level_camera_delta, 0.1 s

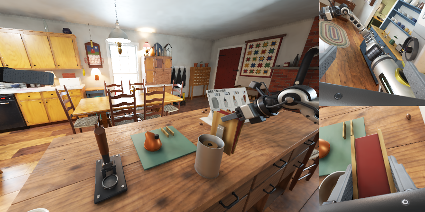R 301 207 457, -35 61 71, 90 0 44, 51. L -192 -1 140, 100 7 -3, -1 -32 -95, 110. Base. Camera 441, 0 32 95, 100 0 0

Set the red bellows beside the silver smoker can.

R494502496500499501487 L500500501
